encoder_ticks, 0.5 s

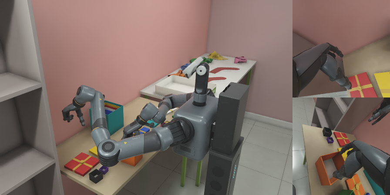R joints 63 28 -71 131 35 -86 67, 375 141 861, 2 2 -100, 74 67 2, 43, tips 17 6 124, 27 87 125, 6 44 75, -13 40 67. L joints 53 68 -31 106 57 -89 53, 640 301 993, 0 0 -100, -97 -23 0, 62, tips 14 14 121, 27 -85 126, 6 -44 75, -13 -40 67. Torso joints 517. Base. Camera -346 1114 1698, 49 -77 -42, -84 -54 1
2763,2364,1243,3544,2448,1068,2805,43,17,6,124,27,87,125,6,44,75,-13,40,67,2653,2819,1694,3254,2694,1034,2647,62,14,14,121,27,-85,126,6,-44,75,-13,-40,67,517,0,0,2048

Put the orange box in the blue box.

2751,2369,1228,3541,2431,1085,2800,43,17,6,124,28,87,125,6,44,75,-13,40,66,2653,2819,1694,3254,2694,1034,2647,63,14,14,122,27,-86,126,6,-44,75,-13,-40,67,517,0,0,2048
